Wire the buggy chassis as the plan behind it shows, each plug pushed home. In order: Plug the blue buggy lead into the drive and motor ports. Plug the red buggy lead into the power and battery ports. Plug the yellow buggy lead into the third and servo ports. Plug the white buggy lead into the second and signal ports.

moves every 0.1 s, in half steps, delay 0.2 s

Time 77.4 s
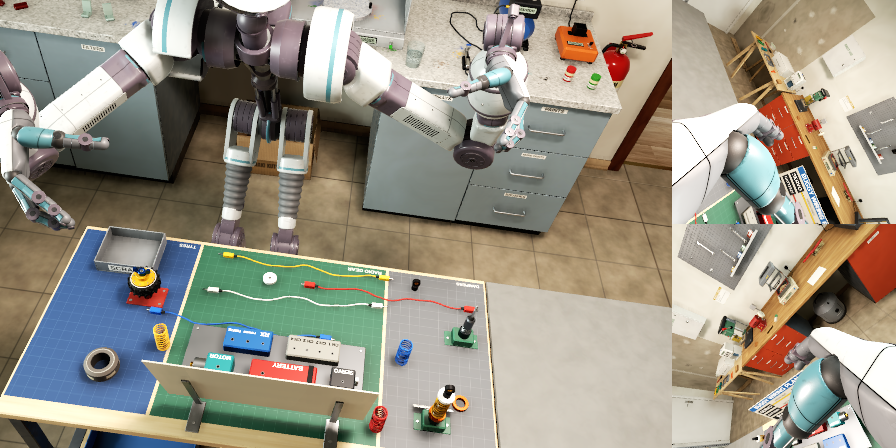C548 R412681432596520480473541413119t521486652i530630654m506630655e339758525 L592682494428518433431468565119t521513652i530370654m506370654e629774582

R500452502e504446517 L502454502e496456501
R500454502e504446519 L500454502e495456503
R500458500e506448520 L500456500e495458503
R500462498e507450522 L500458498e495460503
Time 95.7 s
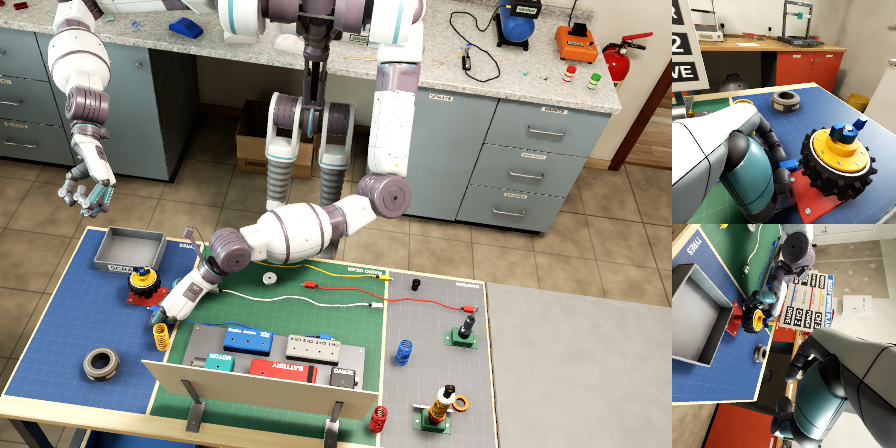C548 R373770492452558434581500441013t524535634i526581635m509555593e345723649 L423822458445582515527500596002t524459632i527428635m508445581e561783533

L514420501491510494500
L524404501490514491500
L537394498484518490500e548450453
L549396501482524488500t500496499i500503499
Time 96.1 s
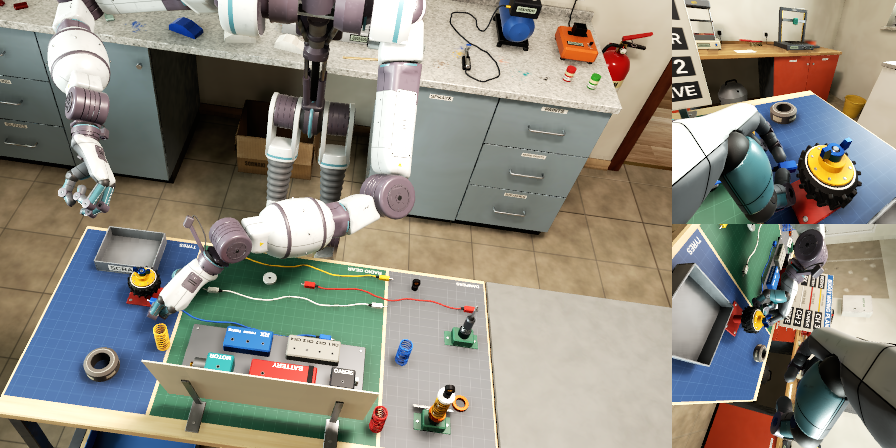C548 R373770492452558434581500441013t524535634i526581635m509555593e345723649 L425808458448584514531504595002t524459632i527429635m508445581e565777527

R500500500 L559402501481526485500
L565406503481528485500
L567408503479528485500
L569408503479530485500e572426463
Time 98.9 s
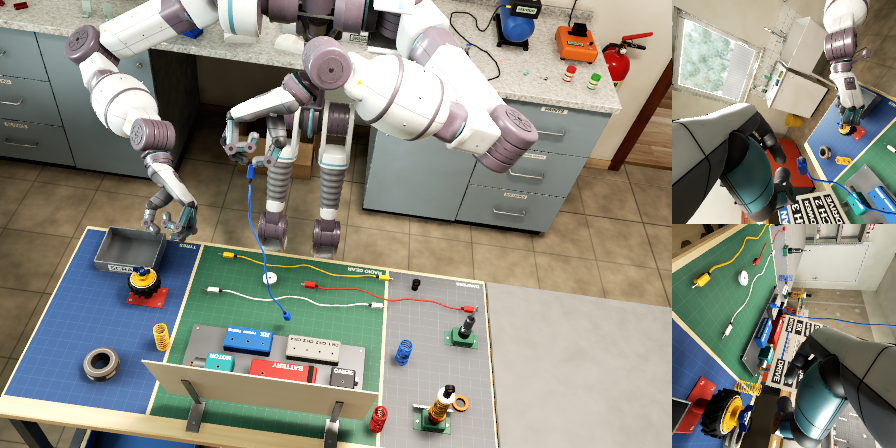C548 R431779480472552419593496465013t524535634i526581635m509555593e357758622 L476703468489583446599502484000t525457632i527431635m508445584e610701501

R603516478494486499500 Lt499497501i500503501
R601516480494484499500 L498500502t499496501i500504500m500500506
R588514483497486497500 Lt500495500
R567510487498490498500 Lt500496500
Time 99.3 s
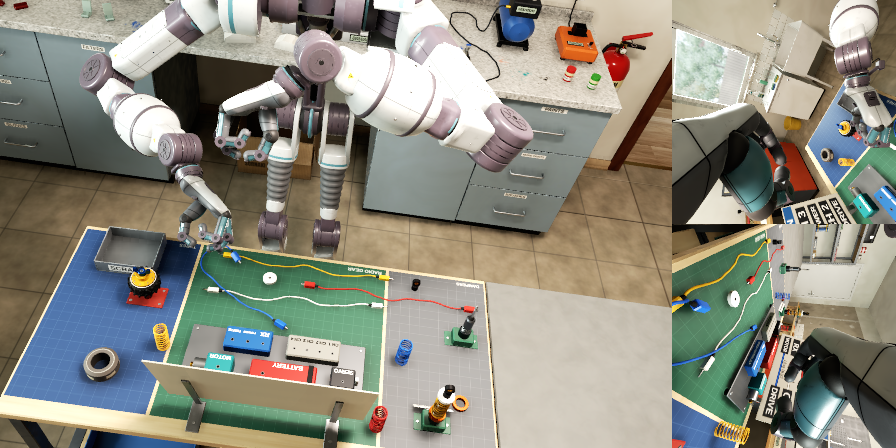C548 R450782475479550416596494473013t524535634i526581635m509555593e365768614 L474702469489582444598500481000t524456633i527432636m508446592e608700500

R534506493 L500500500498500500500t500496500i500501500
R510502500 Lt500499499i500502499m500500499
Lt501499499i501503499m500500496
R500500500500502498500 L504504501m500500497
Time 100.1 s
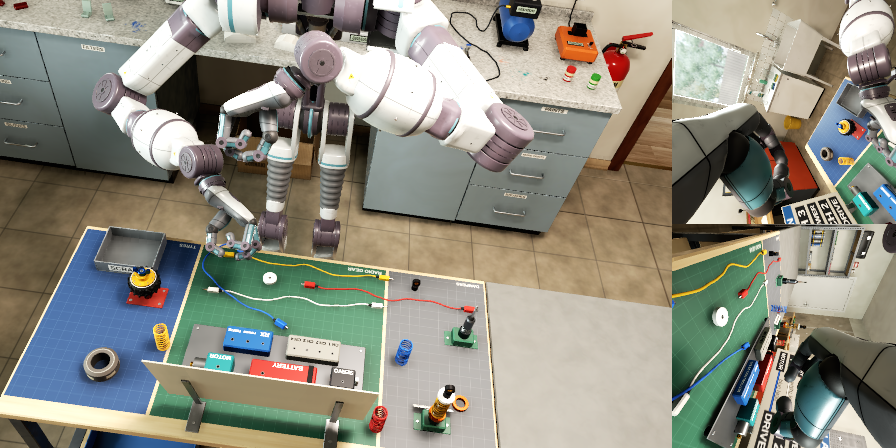C548 R465784472486550414597491478013t524535634i526582635m509555593e374776607 L475704470490581443598499481000t524452633i528434636m509446590e610701501

R513502495512524474500 L587568495489492502500i499494500
R513504495513524472500 L588572491490490500500
R512504494513524472500 L585572487490490500500
R512506494512522474500 L584572484490490500500e580526572
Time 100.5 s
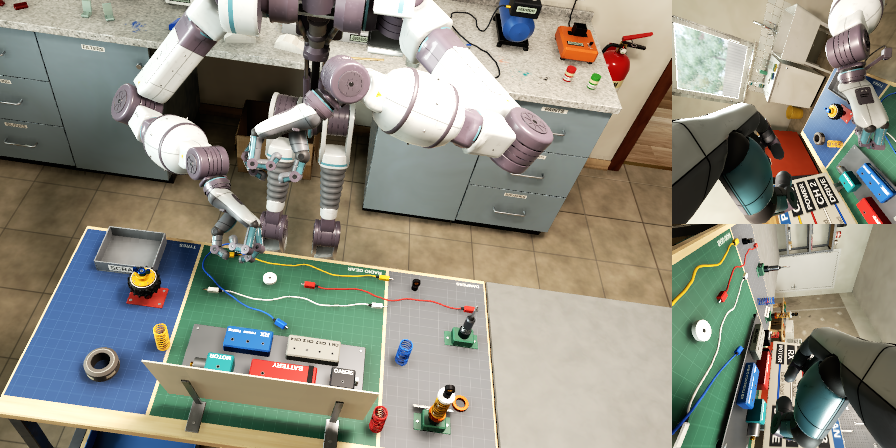C548 R468785472484560421590477464013t524535634i526582635m509555593e385787609 L492717469492577437599499487011t524464633i526420636m509446592e626710511

R512504492512522474500 L585572487490490500500
R512506494513524472500 L586572491490490500500
R512508494513524472500 L587574495490490500500
R512506494512524474500 L587572497490490500500
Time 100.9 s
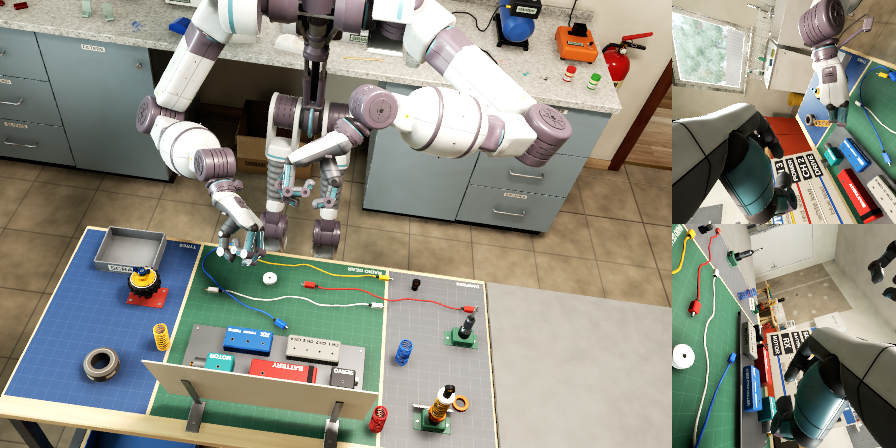C548 R470787471485570430577464447013t524535634i526582635m509555593e400797611 L510731466497572431600499494012t524464634i526419636m509446593e644716526

R512504494512524474500 L586572499490490500500
R512506494513524472500 L587572504490492500500
R510506494513524472500 L588570512490492500500
R510506494512522474500 L586570520490490500500
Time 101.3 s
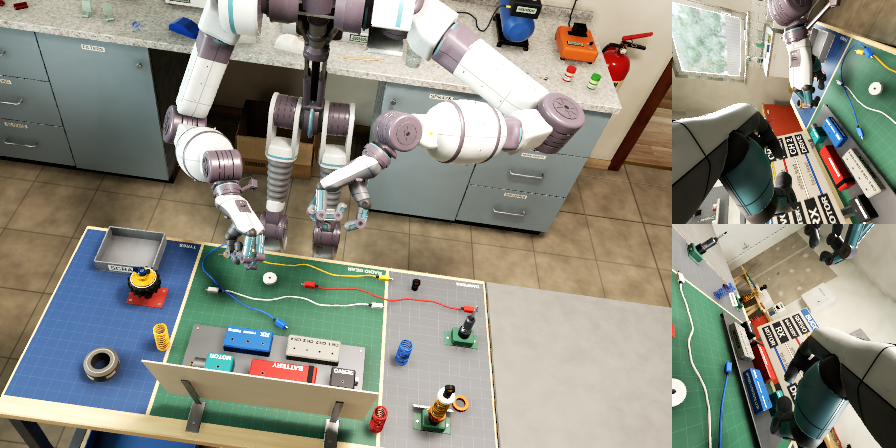C548 R472789470489579439558455432013t524535634i526582635m509555593e417804613 L528747465502567426600499502012t524464634i526419636m509446593e658720544

R509506496512522474500e564516498 L584570525490490500500
R509506496512524474500e540508495 L580566527490492500500
R510506494512524474500e527504492 L568556526492494500500
R510506494512524474500e519502488 L550540524494494501500
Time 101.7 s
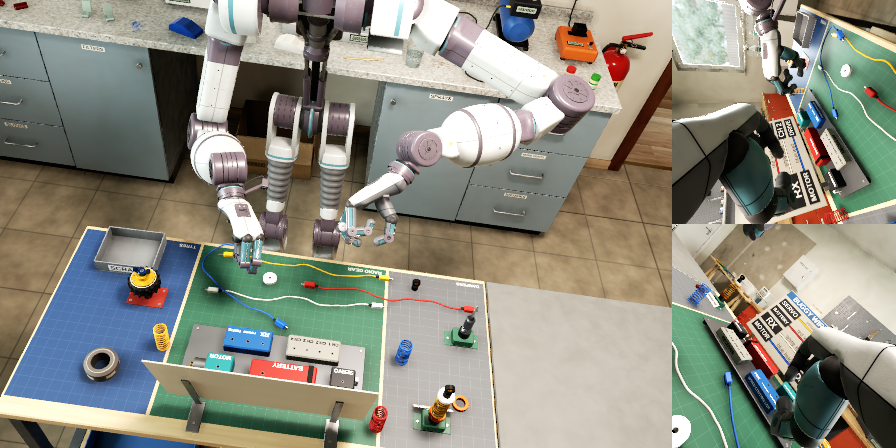C548 R475790469497586448537453420013t524535634i526582635m509555593e433809613 L547761468507561421600499508012t524464634i526419636m509446593e669719564

R510510494513522472500e517504489 L526524514
R510508494513522472500e515502489 L507508504
R508506494513522472500e513500487
R508506494513522472500e511500488
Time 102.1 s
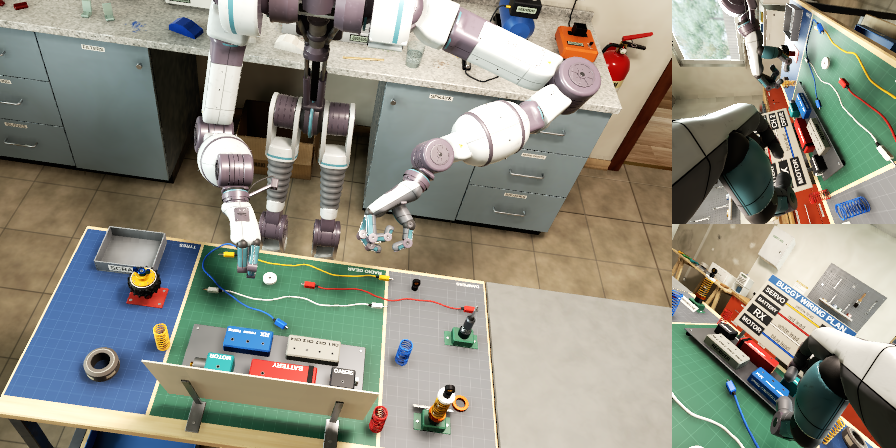C548 R478792469509590457510456411013t524535634i526582635m509555593e438810611 L558770473510557419599500512012t524464634i526419636m509446593e675715575

R509510496513522472500e509500488
R509506496512524474500e507500487
R509508496512524474500e507500487
R509510496513522472500e505498487
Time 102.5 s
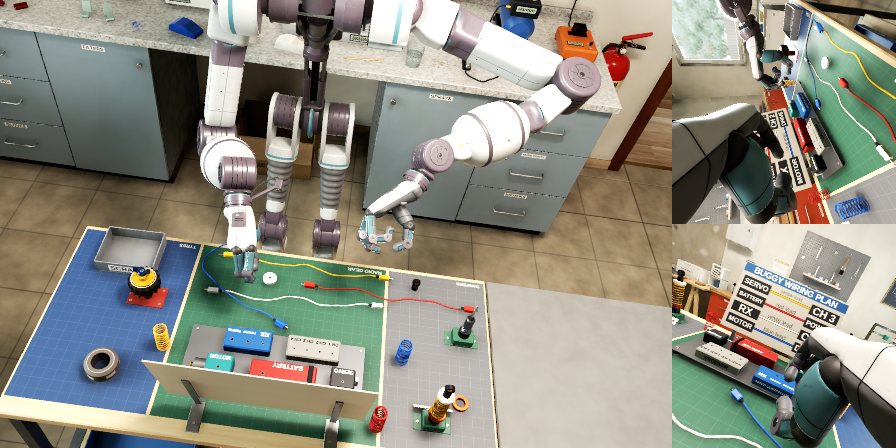C548 R480793468519591462490464407013t524535634i526582635m509555593e440810609 L558770473510558419599500512012t524464634i526419636m509446593e675715575

R507512495513522472500e503498488
R507512495513522472500e501498488
R507520495514522473500e500498492
R509530496513522472500e495498497
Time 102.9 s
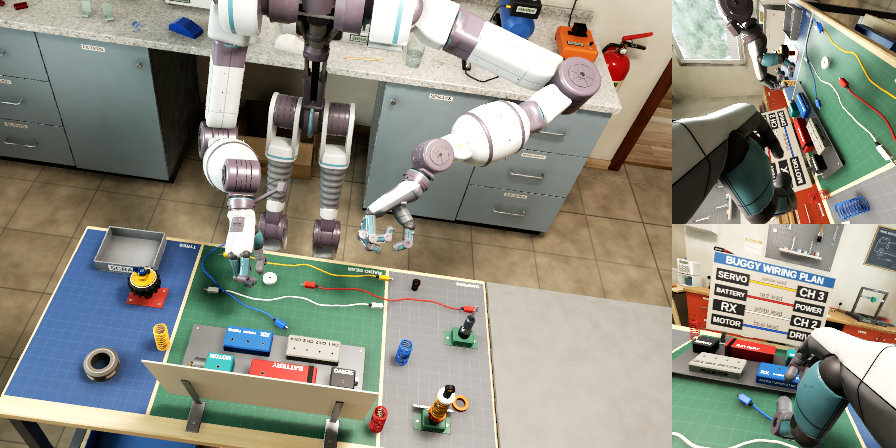C548 R482795467531589466468477408013t524535634i526582635m509555593e441809606 L558770473510558419599500512012t524464634i526419636m509446593e675715575

R507552497512520476500e476498507
R504574501511518480500e456496513
R500574500507512485500e456494514
R498562500502506490500e478498517
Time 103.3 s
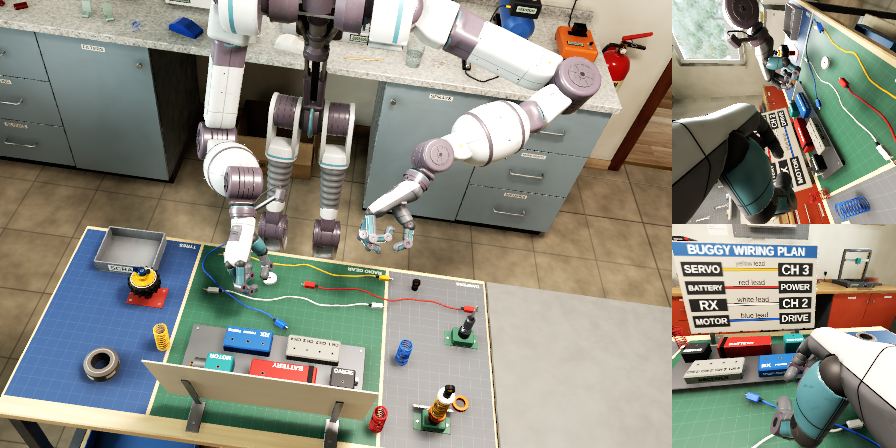C548 R485804467544584469449495414013t524535634i526582635m509555593e436809606 L558770473510558419599500512012t524464634i526419636m509446593e675715575

R500538500501502496500e495500513
hold
hold
hold
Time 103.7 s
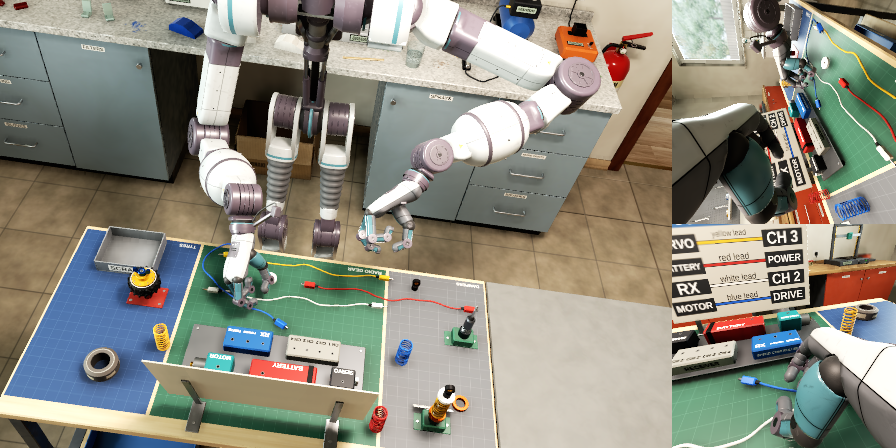C548 R485815466548582469445500416013t524535634i526582635m509555593e434809609 L558770473510558419599500512012t524464634i526419636m509446593e675715575

hold
R498500498
R501506486
R502512474
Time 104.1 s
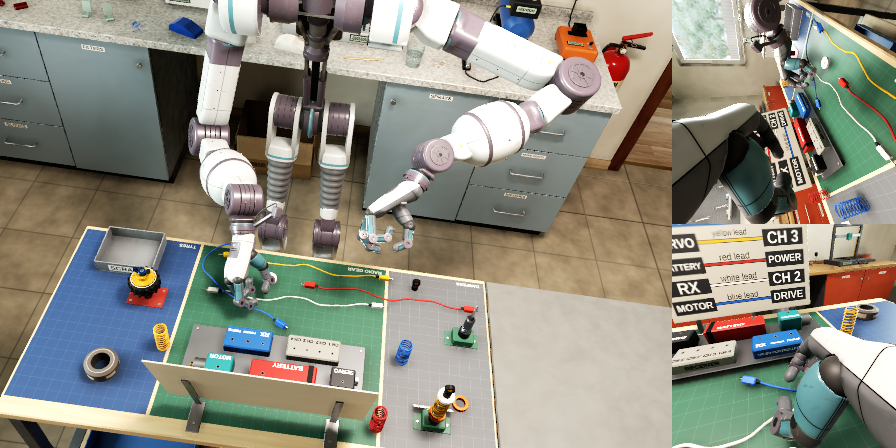C548 R485815466548582469445500416013t524535634i526582635m509555593e434809609 L558770473510558419599500512012t524464634i526419636m509446593e675715575

R503516468e488494471
R503518468e482492469
R501520476e483492478
R503520486e485494486 L500500500
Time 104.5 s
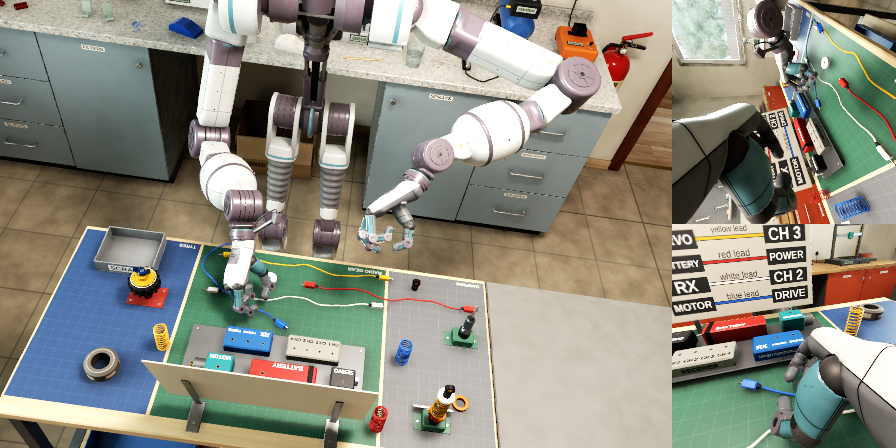C548 R485817462548582469446500416013t524535634i526582635m509555593e433808605 L558770473510558419599500512012t524464634i526419636m509446593e675715575

R503522497e488498497
R502520498
hold
hold
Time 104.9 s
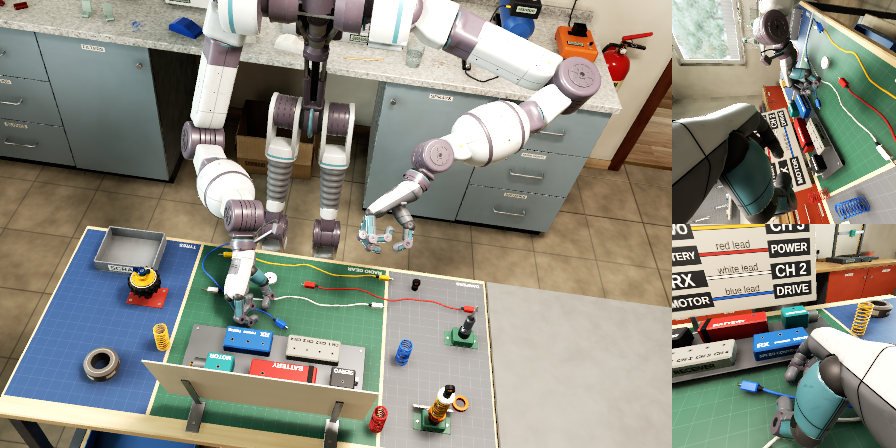C548 R486821458548582469445500416013t524535634i526582635m509555593e430807602 L558770473510558419599500512012t524464634i526419636m509446593e675715575

hold
Rt500501500i500499500
Rt499505500i500495500
hold
Rt499504500i500495500
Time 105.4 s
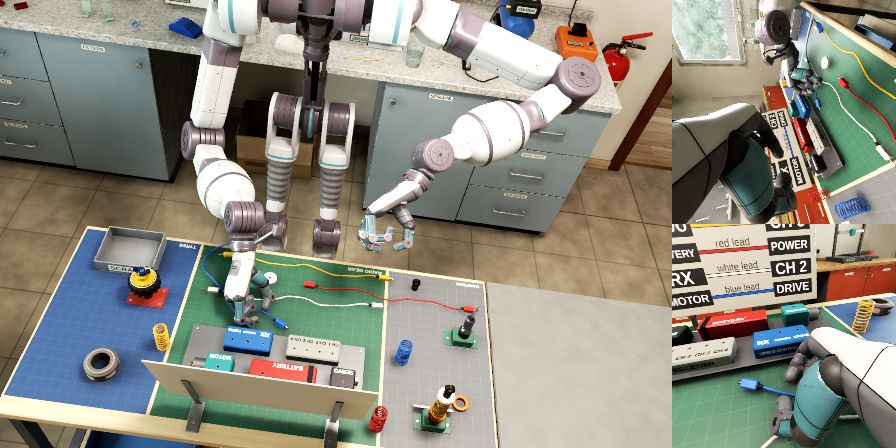C548 R486822458548582469446500416011t525536633i526580635m509555593e430807602 L558770473510558419599500512012t524464634i526419636m509446593e675715575

Ri500495500
Ri500495500
Rt499502500i500495500
Rt499504500i500495500
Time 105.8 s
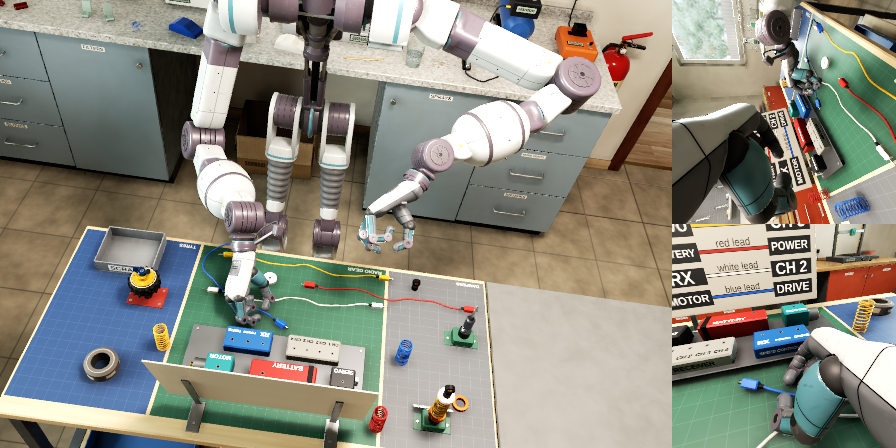C548 R486822458548582469445500416005t525539633i527574635m509555593e430807602 L558770473510558419599500512012t524464634i526419636m509446593e675715575

Rt499504500i500495500
Rt499504500i500495500
Rt499504500i501495500
Rt499504500i501495499
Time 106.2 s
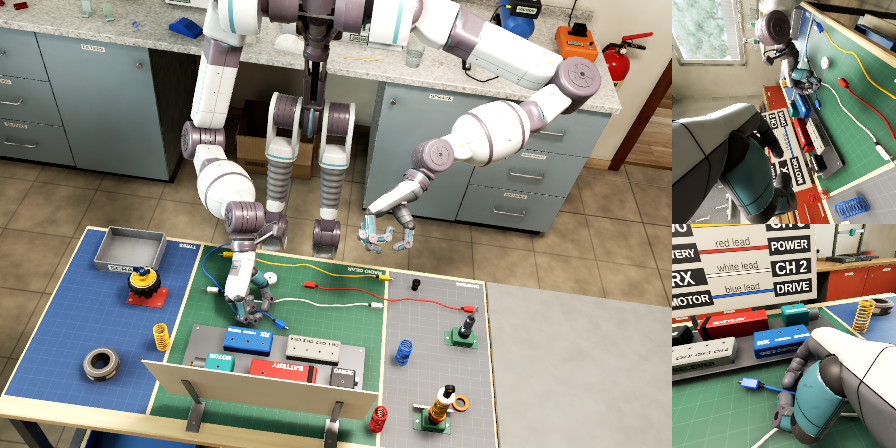C548 R486822458548582469445500416000t525542633i527568636m509555593e430807602 L558770473510558419599500512012t524464634i526419636m509446593e675715575

Rt499505500i501496499
Rt499505500
Rt500504498i501496497m500500499
Rt501514493i503486491m500500496
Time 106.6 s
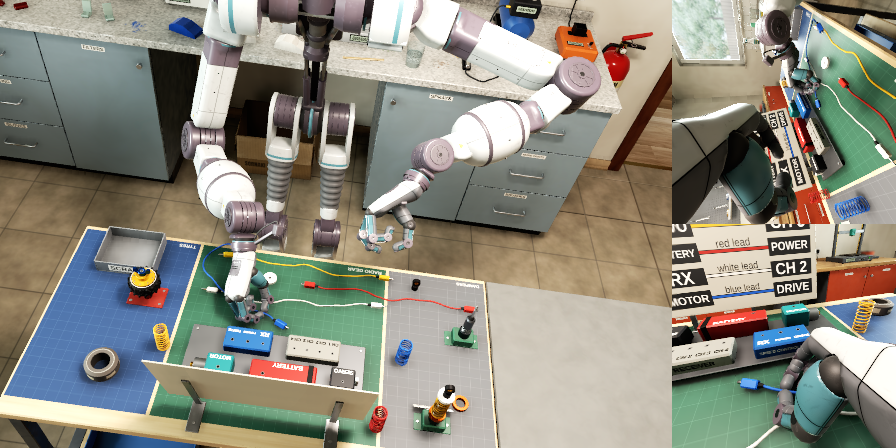C548 R486822458548582469445500416000t525545634i528565636m509555593e430807602 L558770473510558419599500512012t524464634i526419636m509446593e675715575

Rt502522487i504479485
Rt503524486i505478484m500500496
Ri505479484m500500496
Rm500500496
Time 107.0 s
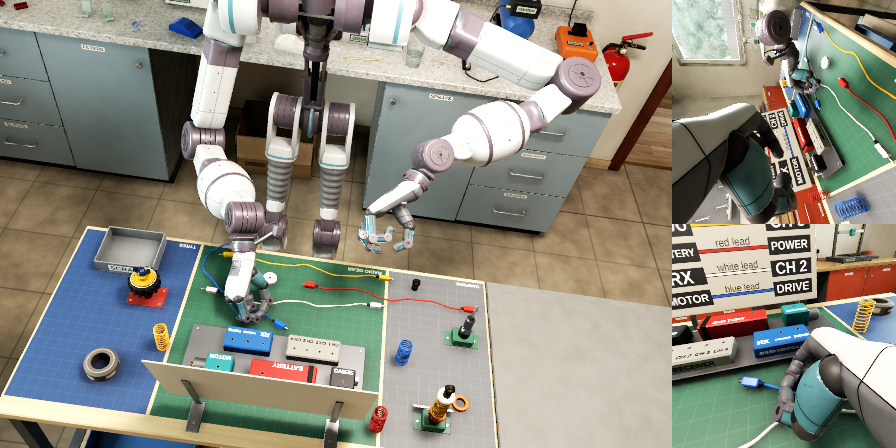C548 R486822458548582469445500416000t526548632i528561634m509555589e430807602 L558770473510558419599500512012t524464634i526419636m509446593e675715575

Rm500500496
Rm500500496
R500494500t503523486m500500496
R502486502m500500496
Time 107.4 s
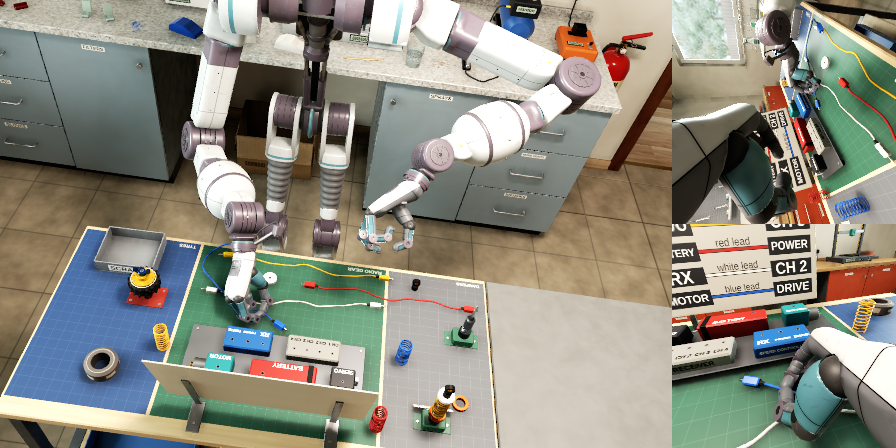C548 R486822458548582469445500416000t526548632i529561634m509555583e430807602 L558770473510558419599500512012t524464634i526419636m509446593e675715575

R507480516t502522487i504480486m500500497
R514484530t502518490i504484489m500501497
R516498537t501515493i503487492m500501497
R515510534t500513494i502489493
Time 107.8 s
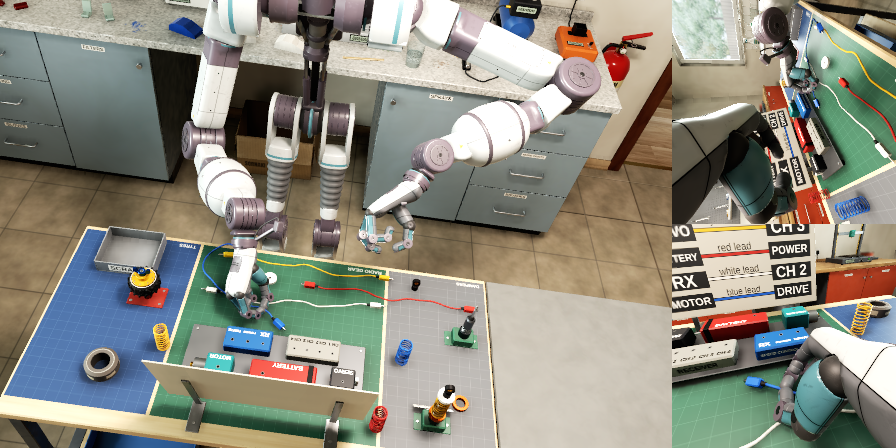C548 R487819460548582469445500416000t526548633i529561634m509555579e431807602 L558770472510558419599500512012t524464634i526419636m509446593e675715575

R510510521t500507496i501496496m500499502
Rt499496499i499509499m500497509
Rt499489500i497518501m500499509
Rt499486501i497518501m500498510
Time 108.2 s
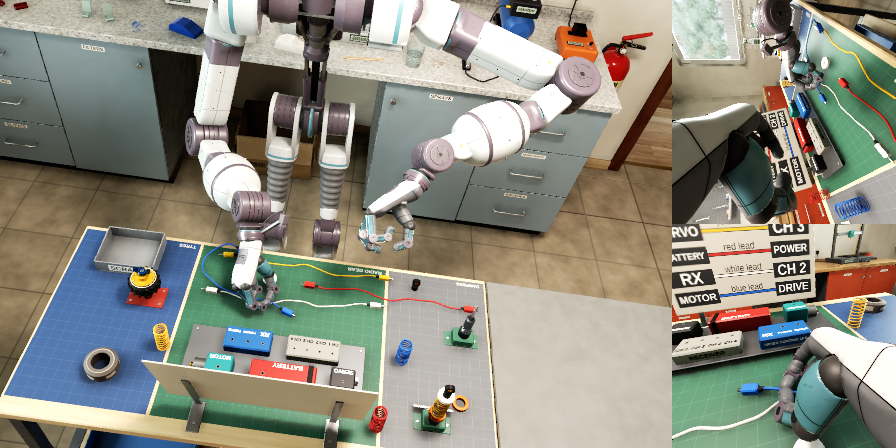C548 R489820466548582469445500416000t525548632i528565634m509554581e432808608 L558770473510558419599500512012t524464634i526419636m509446593e675715575

R500500500m500501508
Rt500497500i500503500
hold
R502498500
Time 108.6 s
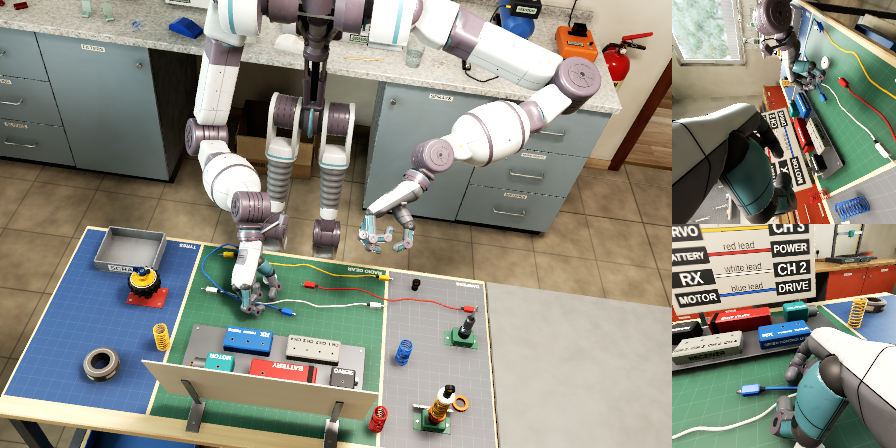C548 R489820466548582469445500416013t524535633i526582635m509553592e432808608 L558770473510558419599500512012t524464634i526419636m509446593e675715575

R513488499
R523476499500498500500e506498485
R529470498
R527472498500498500500
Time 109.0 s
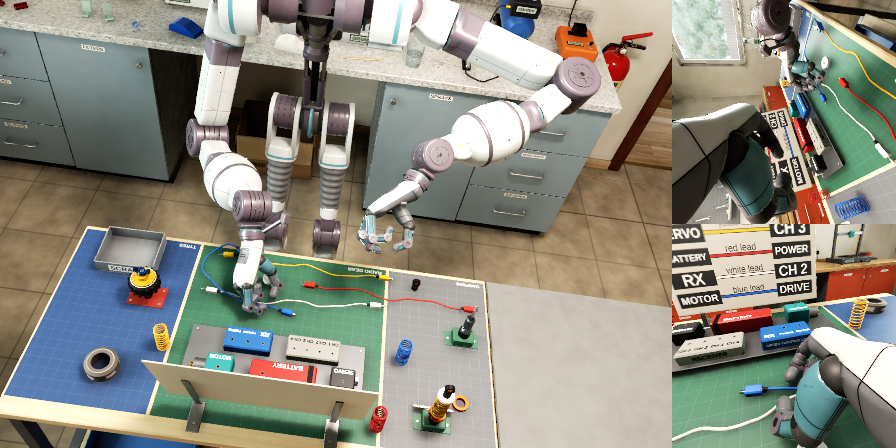C548 R492818466548582469446500416012t524535633i526581635m509554593e433808607 L558770473510558419599500512012t524464634i526419636m509446593e675715575

R518486500
R506494499
hold
hold
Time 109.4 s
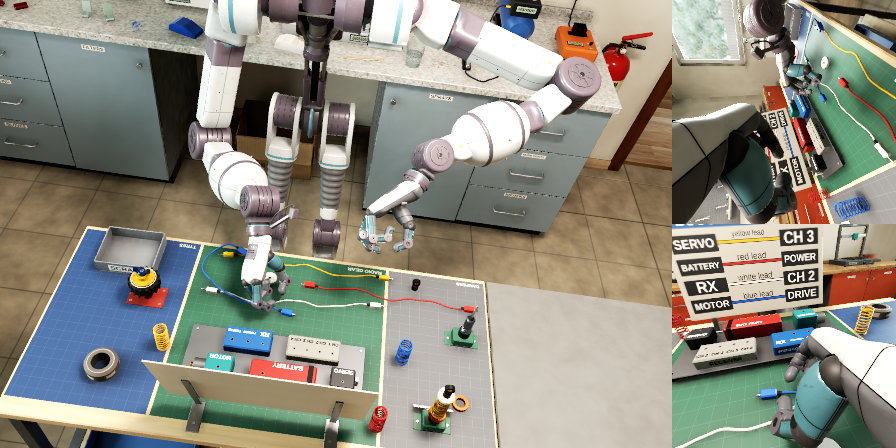C548 R495814466548582469447500416012t524535633i526581635m509554593e435808604 L558770473510558419599500512012t524464634i526419636m509446593e675715575

R501504494500492500500
R507506489500486500500
R507508487500484500500
R507508487500484498500
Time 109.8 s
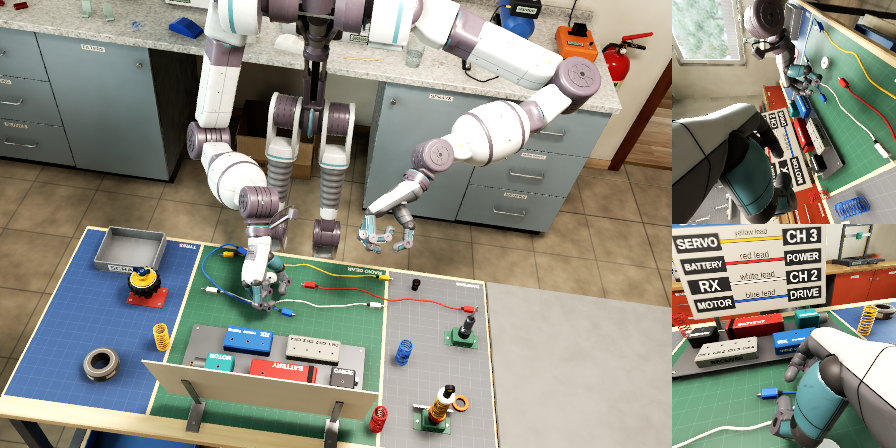C548 R496815465549582471450500414012t524535633i526581635m509554593e434808604 L558770473510558419599500512012t524464634i526419636m509446593e675715575

R505510487500484498500
R507508487500482500500
R509508488500482500500
R507508485500484500500
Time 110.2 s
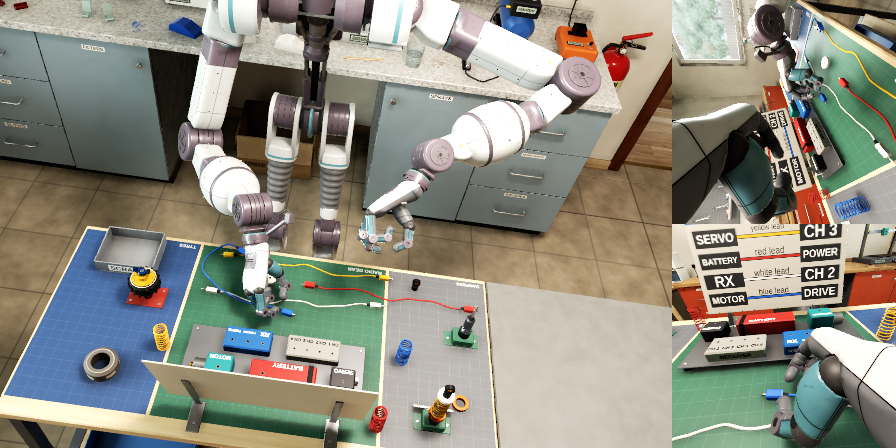C548 R497816462552582477460500408012t524535633i526581635m509554593e429806599 L558770473510558419599500512012t524464634i526419636m509446593e675715575

R507514489500486500500
R506520491500488498500
R505522495
R503522497500498500500
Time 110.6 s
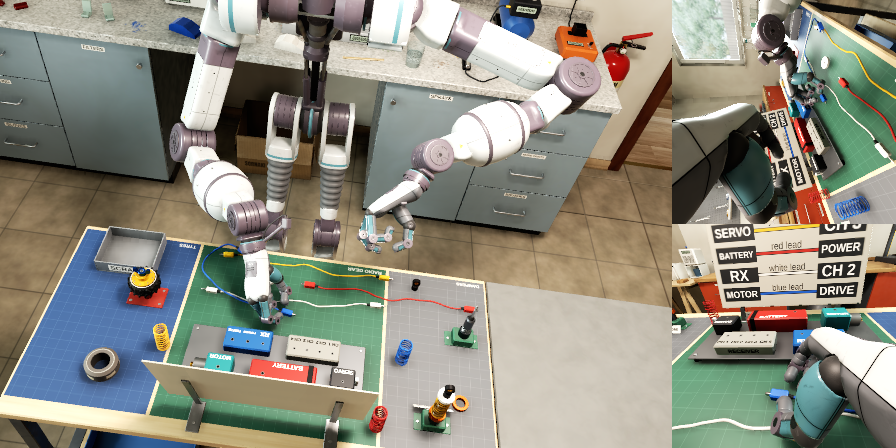C548 R500819460555582484472500404012t524535633i526581635m509554593e423803594 L558770472510558419599500512012t524464634i526419636m509446593e675715575

R504516501
hold
Rt500501501i500499500
Rt499504501i500495500
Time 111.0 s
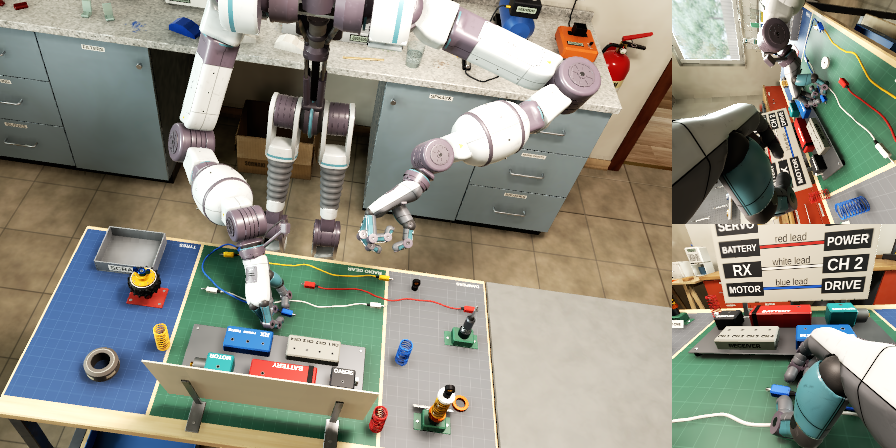C548 R500822460555582484473500404012t524536632i526581635m509554593e423803594 L558770473510558419599500512012t524464634i526419636m509446593e675715575

hold
Ri500495500
Rt499502500i500495500
hold
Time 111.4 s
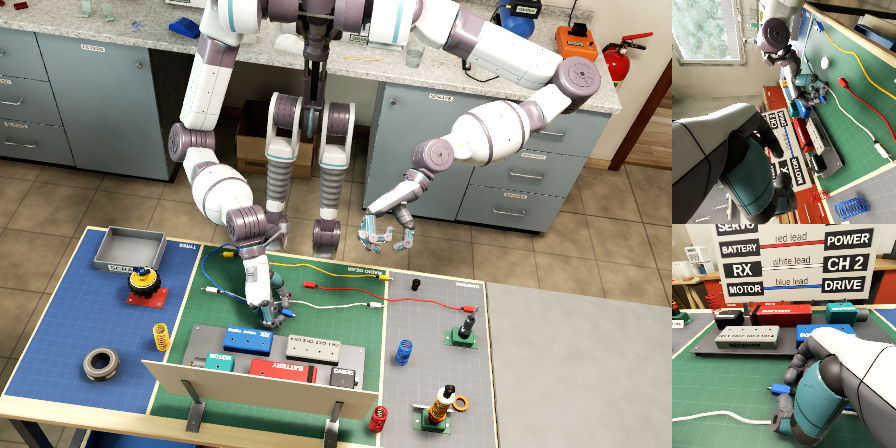C548 R500822460555582485473500404007t525538633i526577635m509554593e423803594 L558770473510558419599500512012t524464634i526419636m509446593e675715575

Rt499503500i500495500
Ri500495500
Rt499500500i500499500
Rt500503499i501497498m500500498
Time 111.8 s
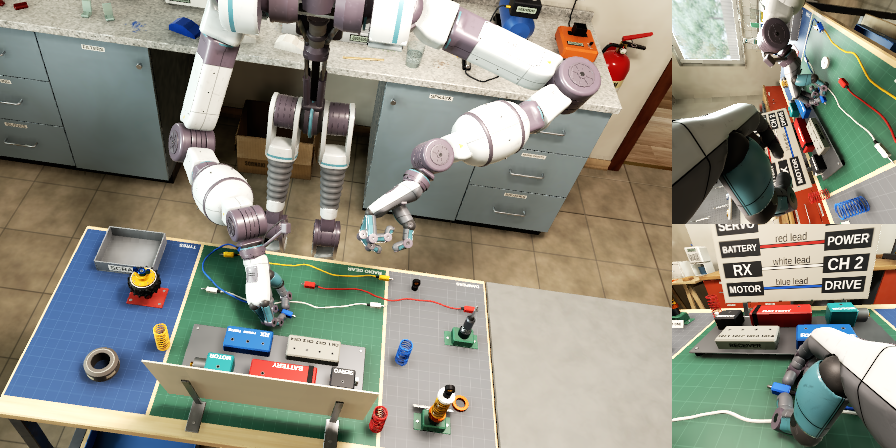C548 R500822460555582485473500404003t525540633i527571636m509554593e423803594 L558770473510558419599500512012t524464634i526419636m509446593e675715575

Rt500504499i501496498m500499496
hold
Rm500500496
Rm500500496
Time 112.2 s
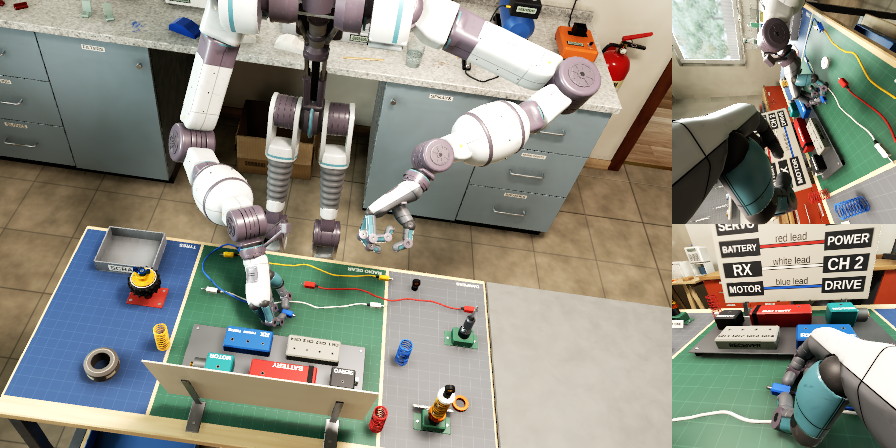C548 R500822460555582485473500404002t525540633i527571635m509554590e424803594 L558770473510558419599500512012t524464634i526419636m509446593e675715575

Rm500500496
Rt499505499i500496498m500500496
R500496500i501495498m500500496
R500484500m500500496
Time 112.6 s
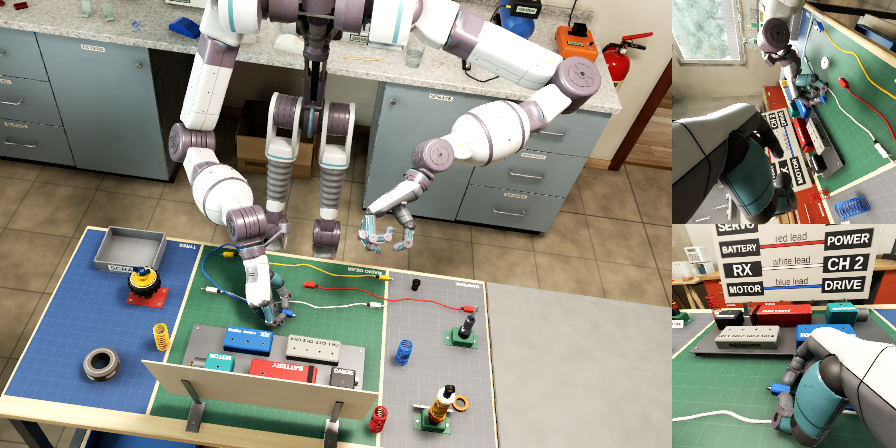C548 R500822460555582485473500404002t525540633i527570635m509554584e424803594 L558770473510558419599500512012t524464634i526419636m509446593e675715575

R499464504498496502500i501496498m500501497e484492488
R498444510497492505500t501503499i500497498e471486481
R494422517496484509500t501502500m500501501
R491404523493476513500m500500503
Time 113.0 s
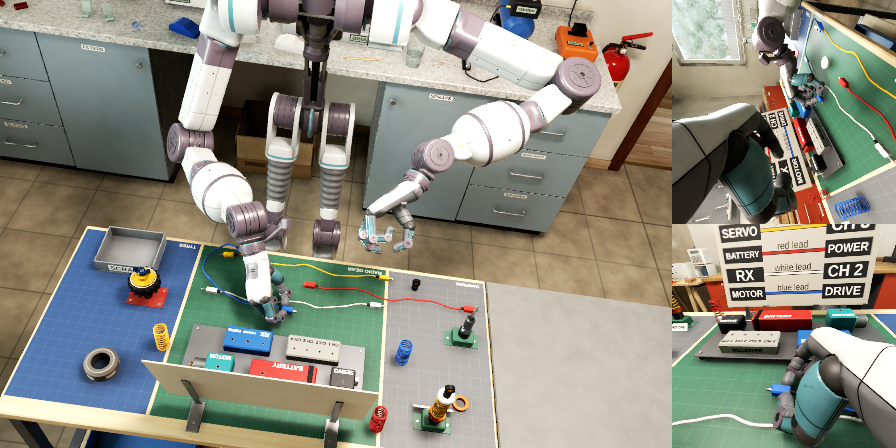C548 R500817460554582485474499403002t524541633i527571636m509555580e422803593 L558770472510558419599500512012t524464634i526419636m509446593e675715575

R484402525490470516500
R482410527490466518500t501504498
R481416529490466518500i501496498m500500499
R483418529488466518500t500505498m500500498
